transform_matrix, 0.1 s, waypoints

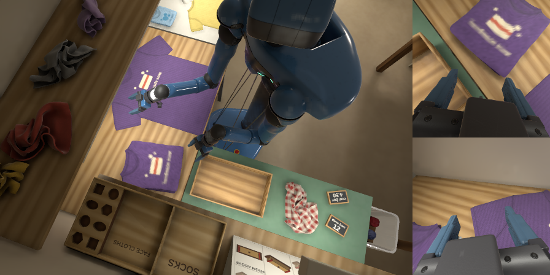R 653 -253 197, 83 -26 -50, -31 -95 -2, 83. L 445 142 180, 61 2 -79, 1 -100 -2, 83. Base. Camera 494 399 1398, -11 -24 -96, -90 43 0
right matrix: 0.469 -0.309 0.827 0.653 -0.174 -0.951 -0.256 -0.253 0.866 -0.023 -0.500 0.197; gripper: 0.083
left matrix: 0.793 0.007 0.610 0.445 -0.005 -1.000 0.017 0.142 0.610 -0.016 -0.792 0.180; gripper: 0.083
base: 0.000 0.000 0.000

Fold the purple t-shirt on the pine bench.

right matrix: 0.493 -0.359 0.792 0.671 -0.215 -0.933 -0.289 -0.279 0.843 -0.028 -0.537 0.179; gripper: 0.078
left matrix: 0.799 -0.107 0.592 0.434 -0.095 -0.994 -0.052 0.106 0.594 -0.015 -0.804 0.167; gripper: 0.079
base: 0.000 0.000 0.001
